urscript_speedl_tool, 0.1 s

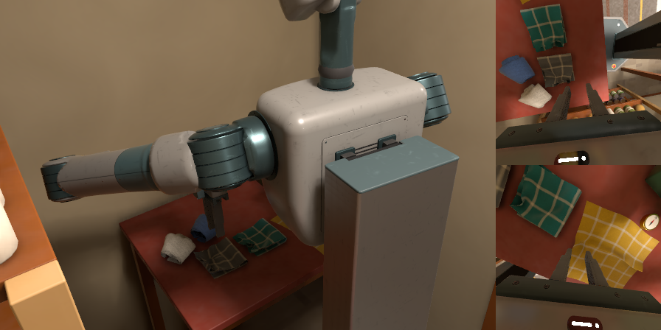R 117 903 1191, 6 100 4, 56 -7 83, 34. L -149 786 998, 3 100 -6, 53 -7 -84, 39. Base. Camera 980, -4 50 86, 100 7 0

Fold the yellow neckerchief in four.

speedl(in_tool([-0.077, 0.056, 0.018, -0.08, -0.03, -0.61]), a=5) # right
rq_move(187) # right
speedl(in_tool([0.000, 0.000, 0.000, 0.00, 0.00, 0.00]), a=5) # left
rq_move(178) # left
set_base([0.000, 0.000, 0.00])
